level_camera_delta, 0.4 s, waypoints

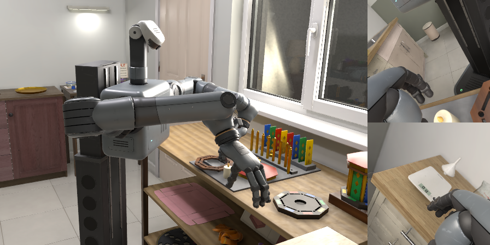R 174 438 909, 1 100 0, 66 0 -75, 96, tips 17 -13 122, 29 106 123, 6 107 125, -18 107 121. L 202 564 1494, 0 100 -1, 65 1 76, 59, tips 17 -9 124, 27 -84 125, 6 -85 124, -13 -40 67. Base. Camera 665, 1 27 96, 100 -2 0

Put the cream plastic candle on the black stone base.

R500501500500500500500 L501548500499500501501t500500500i500500500m500500501r500500499 B500500500
